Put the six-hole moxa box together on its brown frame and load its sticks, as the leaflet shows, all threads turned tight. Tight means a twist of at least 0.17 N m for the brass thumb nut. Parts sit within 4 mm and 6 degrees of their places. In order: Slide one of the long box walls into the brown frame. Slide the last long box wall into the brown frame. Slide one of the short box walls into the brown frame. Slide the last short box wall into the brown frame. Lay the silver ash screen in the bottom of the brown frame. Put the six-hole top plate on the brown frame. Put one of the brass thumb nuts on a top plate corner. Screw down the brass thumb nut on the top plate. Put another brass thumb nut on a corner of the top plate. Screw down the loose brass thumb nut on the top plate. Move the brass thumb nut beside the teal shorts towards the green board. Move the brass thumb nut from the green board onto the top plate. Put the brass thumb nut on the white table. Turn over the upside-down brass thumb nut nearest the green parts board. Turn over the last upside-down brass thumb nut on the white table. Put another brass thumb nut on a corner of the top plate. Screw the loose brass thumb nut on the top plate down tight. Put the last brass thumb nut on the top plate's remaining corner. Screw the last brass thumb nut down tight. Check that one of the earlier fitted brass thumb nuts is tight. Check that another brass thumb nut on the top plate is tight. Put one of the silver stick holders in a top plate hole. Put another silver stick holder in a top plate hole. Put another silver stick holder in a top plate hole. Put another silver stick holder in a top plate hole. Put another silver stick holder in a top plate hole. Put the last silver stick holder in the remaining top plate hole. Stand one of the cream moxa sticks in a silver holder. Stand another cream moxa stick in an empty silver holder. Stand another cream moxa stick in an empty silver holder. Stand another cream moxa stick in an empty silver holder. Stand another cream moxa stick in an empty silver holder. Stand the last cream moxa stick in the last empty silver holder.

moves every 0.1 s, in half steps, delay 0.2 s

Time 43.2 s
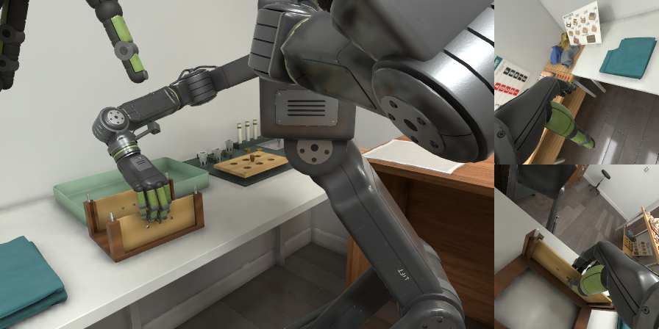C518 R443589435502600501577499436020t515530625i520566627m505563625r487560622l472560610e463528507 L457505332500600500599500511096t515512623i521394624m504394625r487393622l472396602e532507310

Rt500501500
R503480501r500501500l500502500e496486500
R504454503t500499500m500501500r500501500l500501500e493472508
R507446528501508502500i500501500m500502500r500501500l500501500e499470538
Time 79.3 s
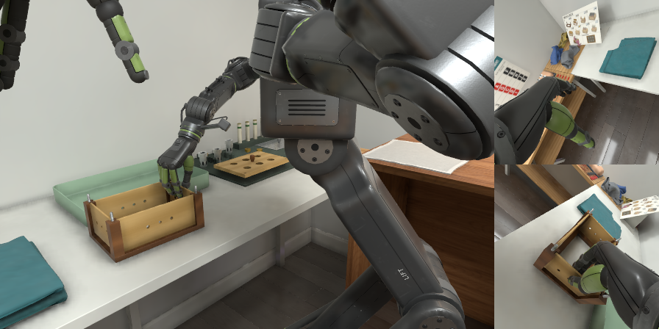C518 R451588465499600497438497421002t515537625i521555626m504554625r488549622l472550609e492523556 L457505332500600500599500511096t515512623i521394624m504394625r487393622l472396602e532507310

Rt500498500i500502500m500502500r500502500l500502500
Rt500496500i500504500m500505500r500503499l500505500
Rt499491499i500512499m500511500r500514500l500512500
Rt499493499i500512500l500515500
Rt500496499i500506499r500508499l500511500
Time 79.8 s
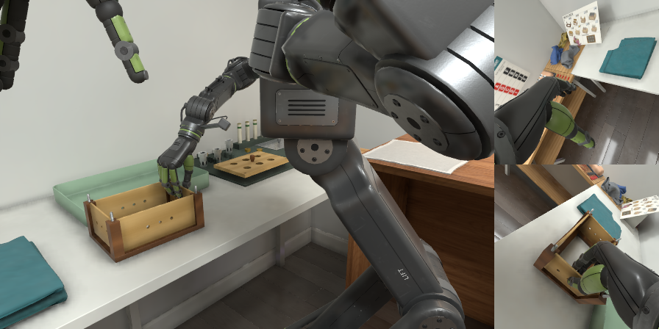C518 R451588465499600497438497421007t516534625i521557627m504556625r488551622l472552609e492523556 L457505332500600500599500511096t515512623i521394624m504394625r487393622l472396602e532507310

Ri500500499r500505500
Rt500501500r500503500
hold
R501496502
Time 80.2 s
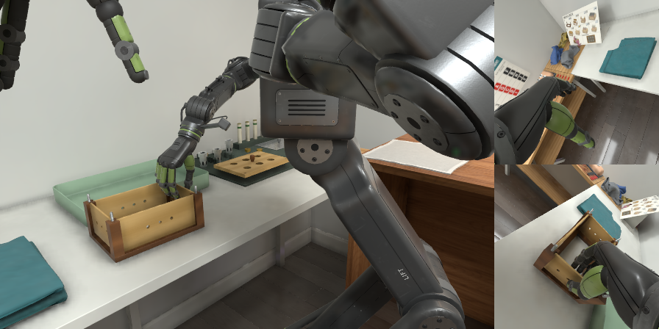C518 R451588465499600497438497421022t515528624i521566626m504565625r488563621l472567609e492523556 L457505332500600500599500511096t515512623i521394624m504394625r487393622l472396602e532507310

R501480502e495482503
R501462502
R501456502
R501460502
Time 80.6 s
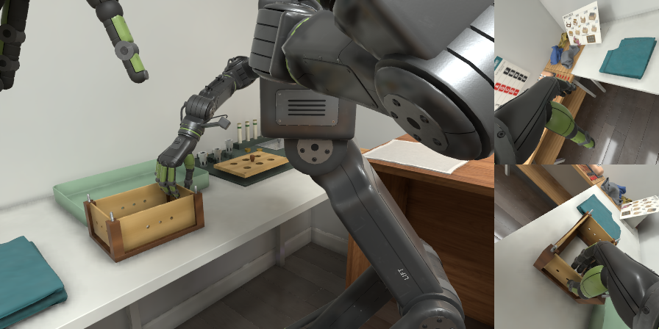C518 R451585465499600497438497421021t515529624i521565625m504565625r488565622l472567609e491520556 L457505332500600500599500511096t515512623i521394624m504394625r487393622l472396602e532507310

R499476503
hold
hold
hold
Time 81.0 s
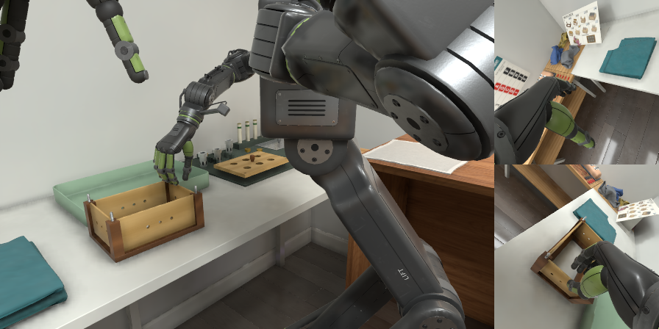C518 R451579465499600497438497421021t515529624i521565625m504565625r488565622l472567609e491517557 L457505332500600500599500511096t515512623i521394624m504394625r487393622l472396602e532507310

hold
Rt500496501i500506502m500502501r500499499
Rt500484502i501517503m500513502r500489493l502496498
Rt500471501i502530501m501525502r502475473l506481488
Rt500467499i502530498m502529501r502477458l508471468
Rt500474497i501520497m502528498r502489459l505479459
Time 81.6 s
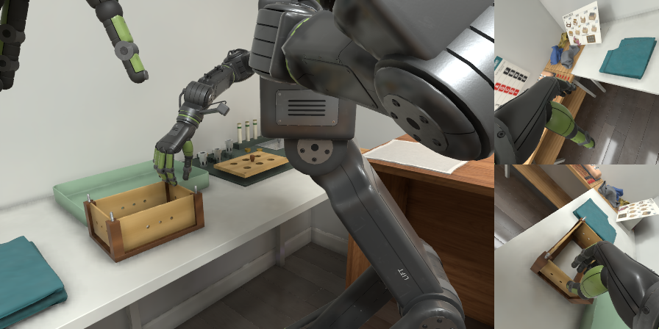C518 R451579465499600497439497421032t515523625i521573627m504569626r488562620l473566609e491517557 L457505332500600500599500511096t515512623i521394624m504394625r487393622l472396602e532507310

Ri501511497r501499473l500493465
Rr500501492l500501483
Rm500503499r500500498l500500496
Rr500501497l500501498
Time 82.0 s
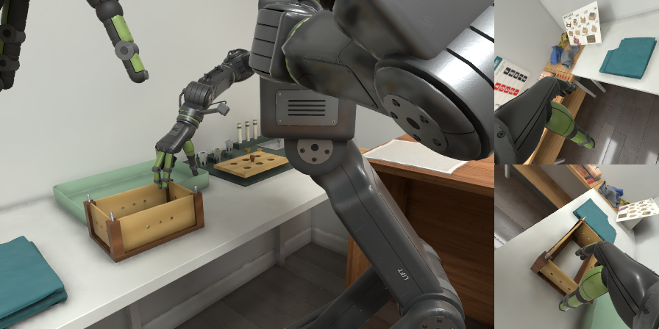C518 R451579465499600497438497421096t515490623i523603625m506604626r490540571l479538566e491517557 L457505332500600500599500511096t515512623i521394624m504394625r487393622l472396602e532507310

Rl500500499
Rr500500498
hold
hold
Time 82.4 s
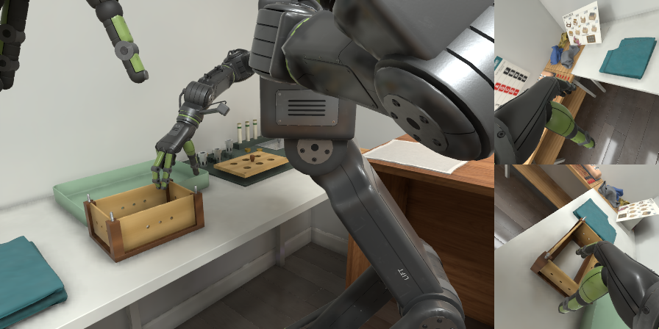C518 R451579465499600497439497421096t515488623i524605625m506606625r490540567l478539560e491517557 L457505332500600500599500511096t515512623i521394624m504394625r487393622l472396602e532507310

Rl500501499
R503498505t500511502i500494501m500494500
R505492529500504500500t500518502i500488501m500488500
R507486555500508500500m500488500
R508484581500512500500t500511500i500494499m500488500
R512482597500514500500t500511500i500493499m500488500
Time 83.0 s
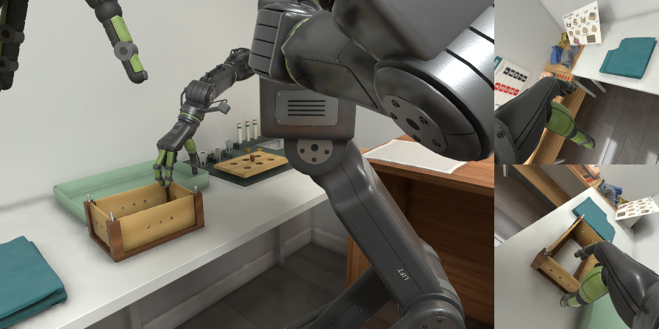C518 R451578469499600497437497423080t515501625i524594627m506598625r490540566l478539559e493516559 L457506332500600500599500511096t515512623i521394624m504394625r487393622l472396602e532507310

R514482602500516500500t500513499i500491499m500488500
R515484604499518498500t500512500i500490500m500488500e597466535
R515484604499518498500t500510500i500488500m500488500e597468526
R515484604502516499500t500509500i500488500m500488500e596476518
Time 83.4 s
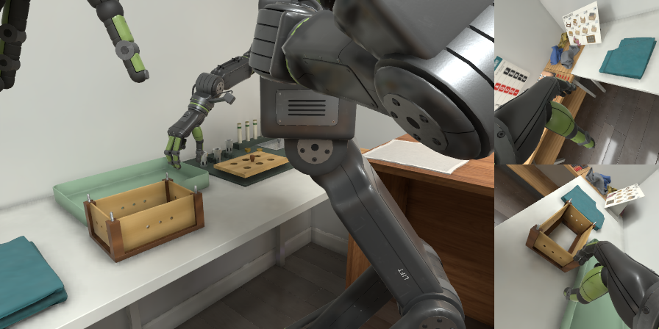C518 R454574490498600497428497430053t515515624i524585625m506583625r490540566l478539559e511510568 L457505332500600500599500511096t515512623i521394624m504394625r487393622l472396602e532507310

R517486603502516499500t500502500i500488500m500495500e594484510
R517484603500518500500t500503500i500495500m500495500e591484504
R519486602500520500500t501500500i500499500m500499500
R519486602502520499500t501506499i500499499m500496499r500501498l500500499
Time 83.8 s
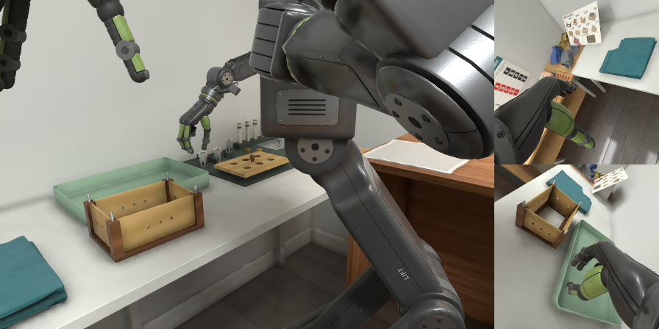C518 R457571513498600497420497440032t515524624i524570626m506571625r490540566l478539559e533505573 L457505332500600500599500511096t515512623i521394624m504394625r487393622l472396602e532507310

R521486601501518497500t500502500i500498500m500499500r500500499l501500500
R521486601501518497500t500505499i500496499m500497499r500500498l501500499
R523488602502520499500t500501500i500499500m500499500r500500501l500500501
R523486602500522500500t500498500m500500501
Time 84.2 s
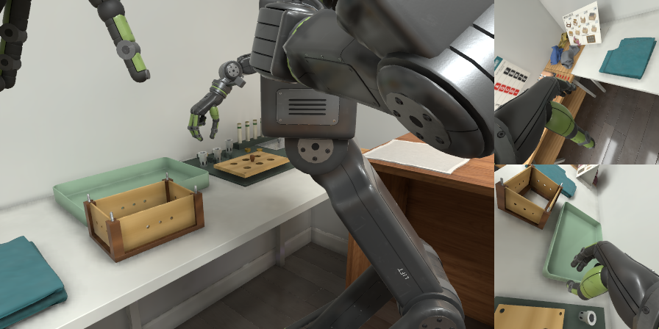C518 R462567536498600498412497453026t515527624i524568625m506568625r490540565l479539559e551502571 L457505332500600500599500511096t515512623i521394624m504394625r487393622l472396602e532507310

R527486600500522500500m500501501
R529488599502520499500e540502487
R530488601502522499500e535504490
R531488599499524498500e529504490
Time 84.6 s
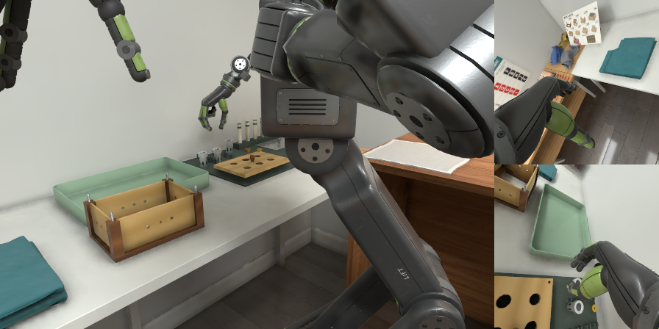C518 R467565558498600499405497468026t515526624i524568625m506568626r490540566l478539560e562501568 L457505333500600500599500511096t515512623i521394624m504394625r487393622l472396602e532507310

R532488598500524500500e524500490
R536492596502524499500e520500490
R539492597502524499500e515502490
R542492595502526499500e512502492
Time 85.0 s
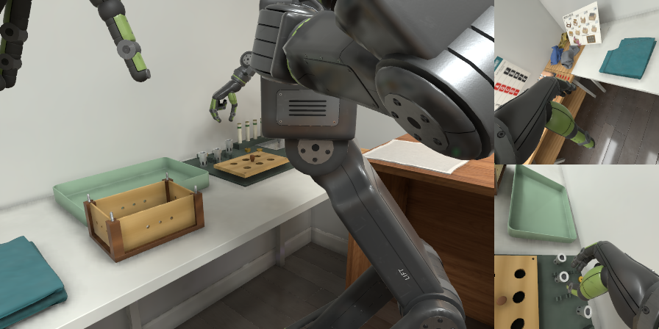C518 R475562580497600499401497485027t515526624i524568625m506568626r490540566l478539560e569501566 L457505333500600500599500511096t515512623i521394624m504394625r487393622l472396602e532507310

R546492593502526499500e510502493
R547494591502528499500e507502496
R550496589500528500500e505500497
R556500586500530500500e505502497
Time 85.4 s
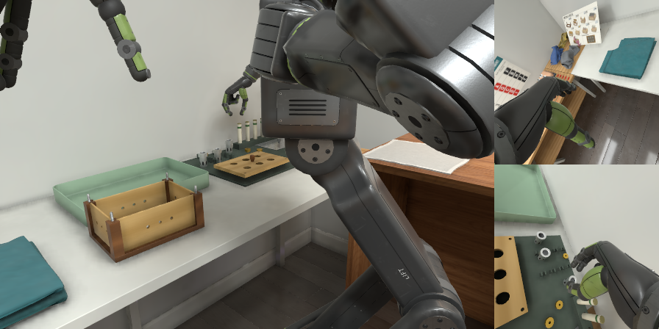C518 R485561602498600500400498505027t515526624i524568625m506568626r490540566l478539560e572502564 L457505333500600500599500511096t515512623i521394624m504394625r487393622l472396602e532507310

R558504583502530499500e504502498
R563506578501532497500e502504499
R568510576502532499500
R570518570502532499500
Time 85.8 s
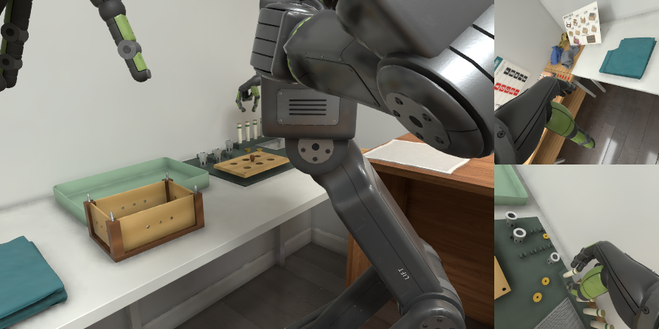C518 R498561621497600500404498528027t515526624i524568625m506568626r490540566l478539560e573502563 L457505333500600500599500511096t515512623i521394624m504394625r487393622l472396602e532507310

R574530564502534499500
R574540555502532499500
R571554545502530499500
R562566536502526499500
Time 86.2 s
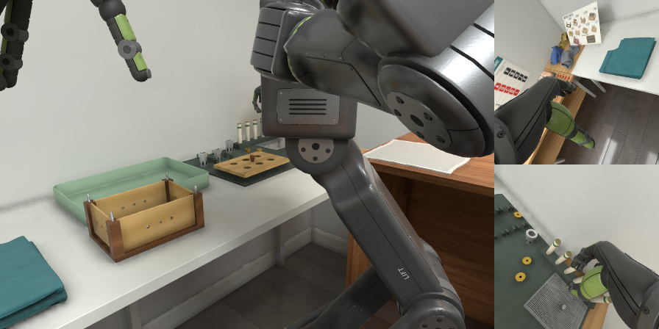C518 R514567636498600500414498551027t515526624i524568625m506568626r490540566l478539560e574503563 L457505333500600500599500511096t515512623i521394624m504394625r487393622l472396602e532507310

R550582525500520500500
R534588515500514500500
R517576507502508499500
R507558501
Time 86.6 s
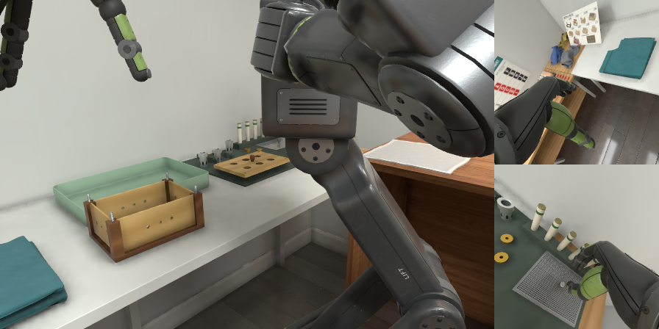C518 R527583643497600500424498565027t515526624i524568625m506568626r490540566l478539560e572507564 L457505333500600500599500511096t515512623i521394624m504394625r487393622l472396602e532507310

R501532497
hold
hold
hold
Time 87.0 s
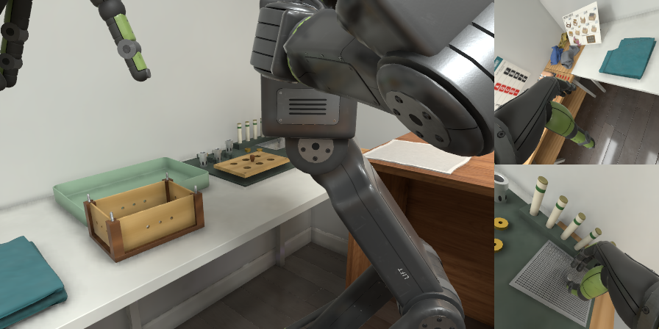C518 R529594644498600501426498567027t515526624i524568625m506568626r490540566l478539560e568514565 L457505333500600500599500511096t515512623i521394624m504394625r487393622l472396602e532507310

R497498499
hold
R498498501e507524492
R498508501e510562480
R497524499e499574480
R497530499499502498500e488552488
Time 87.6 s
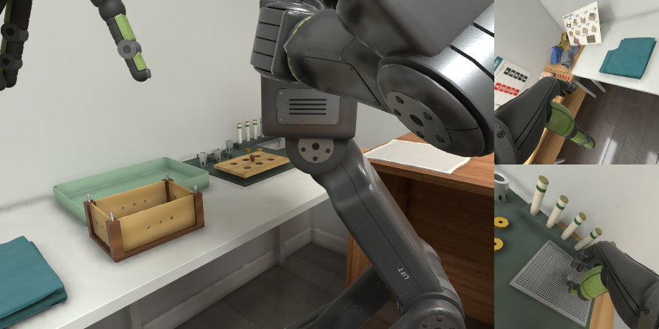C518 R529594644498600501426498567027t515526624i524568625m506568626r490540566l478539560e570520563 L457505333500600500599500511096t515512623i521394624m504394625r487393622l472396602e532507310

R497526499e486532494
R497522499e486528494
R498518496e489528496
R497508499e494514496
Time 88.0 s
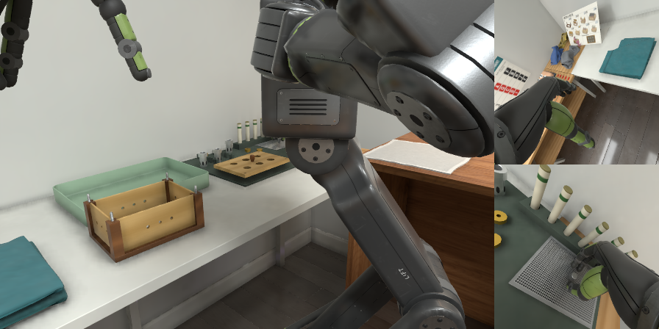C518 R529600644498600501427498568027t515526624i524568625m506568626r490540566l478539560e567528561 L457505333500600500599500511096t515512623i521394624m504394625r487393622l472396602e532507310

R499502498
hold
Rt500504500i500496500m500495500
hold
